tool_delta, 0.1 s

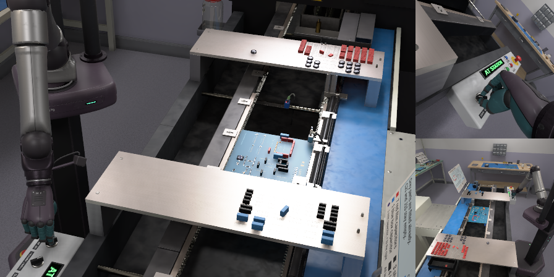R -375 1047 1079, 0 100 0, 12 0 -99, 0, tips 15 37 124, 16 56 125, 6 44 72, -10 40 64, -21 39 57. Base. Camera 1196, 1 57 82, 100 -1 0

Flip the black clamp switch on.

R500500500500500502501t501509496i502489496m500500497r500500497l501501498
